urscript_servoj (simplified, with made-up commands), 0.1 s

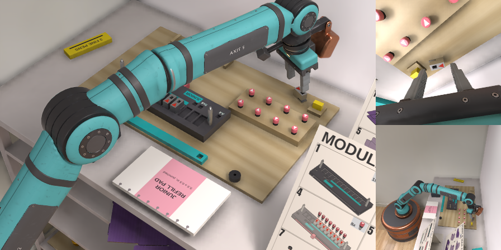R joints 21 37 53 -2 77 8, 987 -363 896, 17 -10 -98, 49 87 0, 49. Camera -62 -721 1820, 59 39 -71, 55 -84 -1
servoj([0.3672, 0.6524, 0.9326, -0.0276, 1.3514, 0.1429])
rq_move(141)

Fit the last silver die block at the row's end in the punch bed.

servoj([0.3724, 0.6613, 0.9343, -0.0234, 1.3331, 0.1201])
